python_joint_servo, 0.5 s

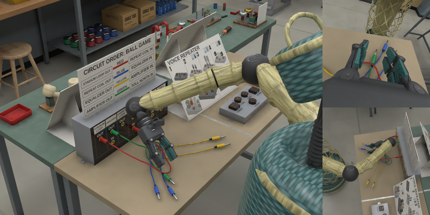R joints 93 28 68 84 -43 -101 52, 656 -85 88, -79 3 -62, 3 100 1, 50. Torso joints 686. Camera -275 743 1139, 63 -55 -55, -66 -75 0
arm.servo_j([1.627, 0.488, 1.179, 1.464, -0.749, -1.766, 0.907])
arm.gripper.move(0.050)
torso.move(0.686)

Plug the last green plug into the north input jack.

arm.servo_j([1.599, 0.516, 1.168, 1.524, -0.812, -1.623, 0.955])
arm.gripper.move(0.025)
torso.move(0.689)
